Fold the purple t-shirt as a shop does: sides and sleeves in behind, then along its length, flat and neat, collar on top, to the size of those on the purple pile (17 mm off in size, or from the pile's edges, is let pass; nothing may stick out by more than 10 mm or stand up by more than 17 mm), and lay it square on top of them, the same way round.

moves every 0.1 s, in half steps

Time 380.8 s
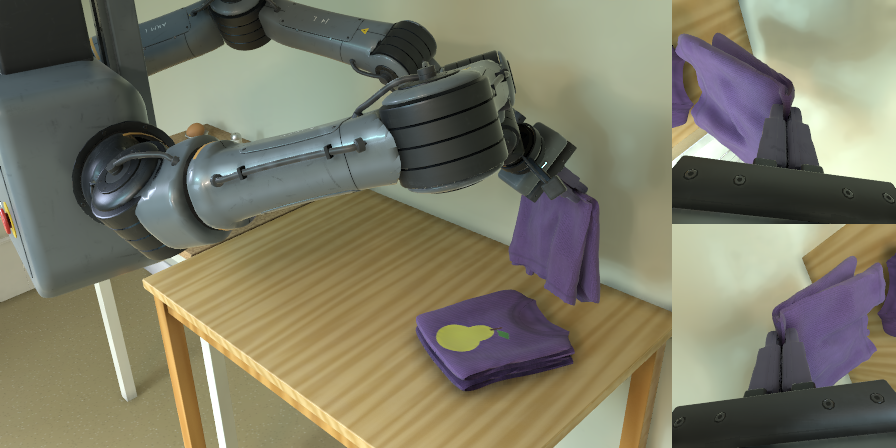C528 R582625498569564534439576479006e518561404 L573625523576563514560423521006e459564551

R523502490501498494500e503532479 L520502488501498496500
R519504491501498496500e499518484 L519502491501498496500
R515504493502498498500e498508490 L515504493
R513500496 L511502494
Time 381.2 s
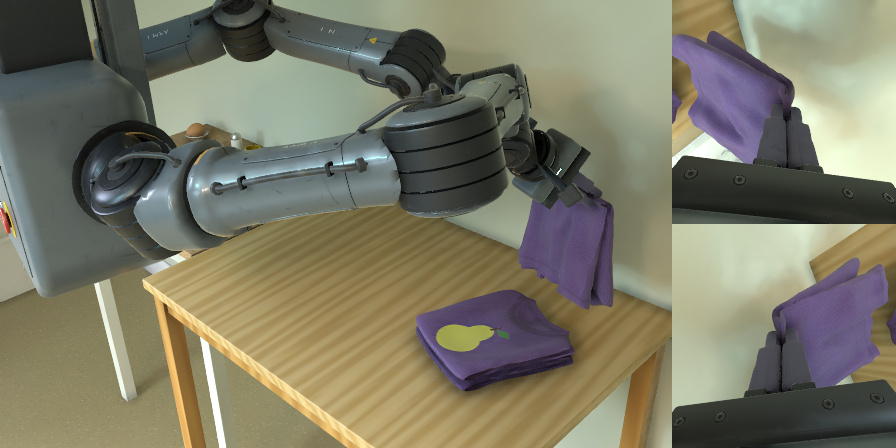C528 R586626496570562536442578479006e518565401 L577625521577562516558422521006e460567545

R510502496502500498500 L508500497502498498500
R506500499 L504500497
hold
hold
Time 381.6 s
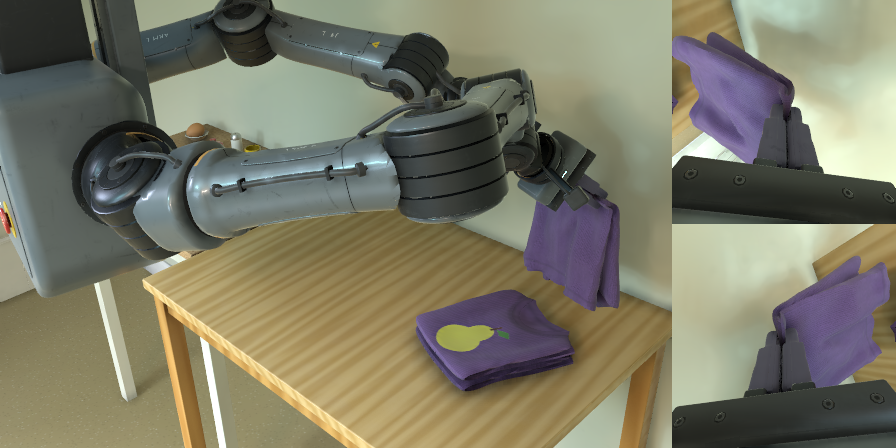C528 R588626496570561536442579479006e518566400 L578626520578561517558421521006e460568544

hold
hold
hold
hold
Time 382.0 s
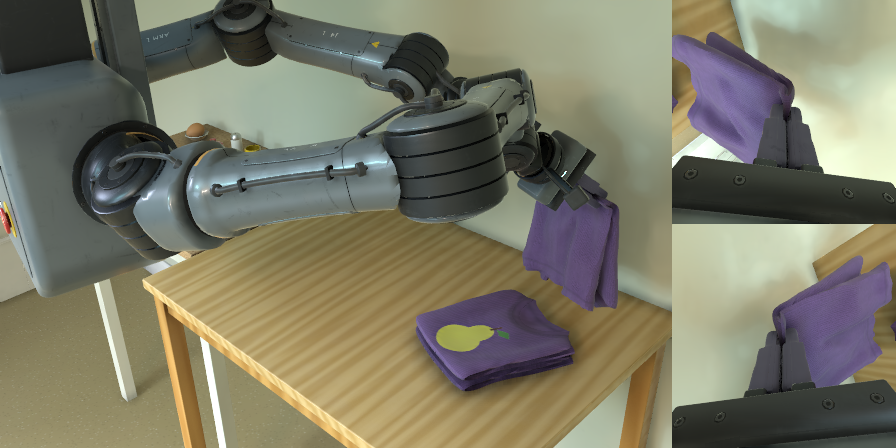C528 R588626496570561536442579479006e518566400 L578626520578561517558421521006e460568544

hold
hold
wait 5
R502506500500498500500 L505508503
R504512501 L509516507
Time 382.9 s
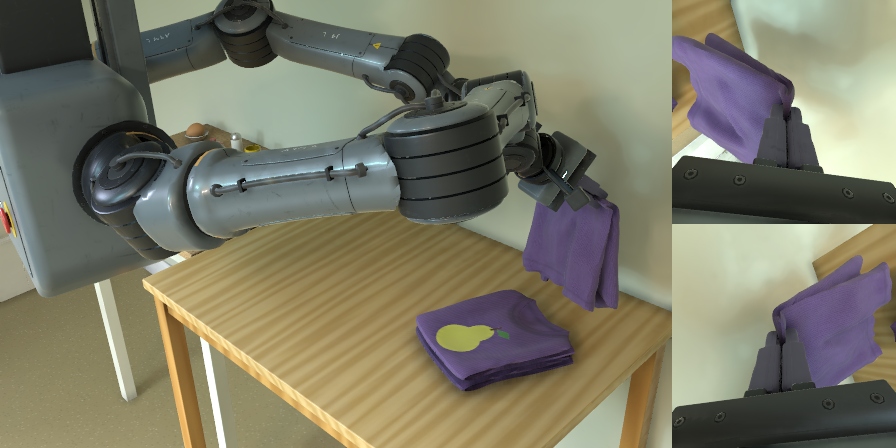C528 R588627496570561537442579479006e518566400 L579627521578561517558421521006e461568543

R504518501 L509518507
R507518503500500498500 L507518503e503524506
R507518503 L507518503500500498500
R507518503502498498500 L505520503
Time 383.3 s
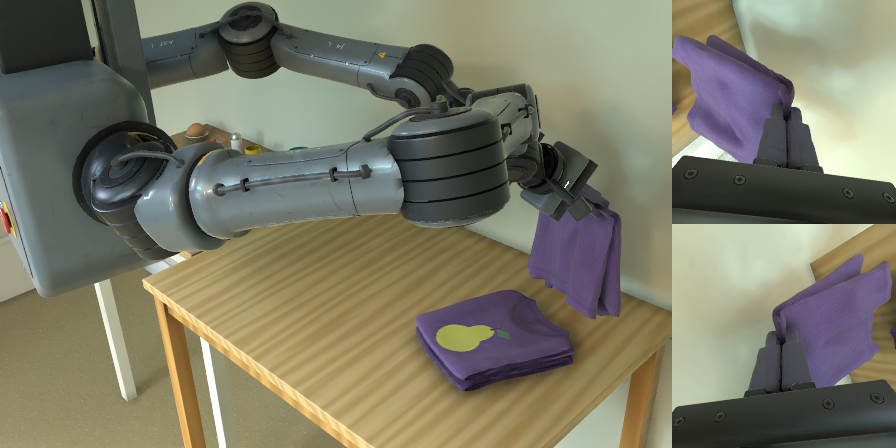C528 R589631497570561537443579479006e519568401 L581631521578560517557421521006e462573544

R504518501 L505518503
R502520500 L502520502
R502520502 L502520500
R500522500 L500522500500498498500e503522506
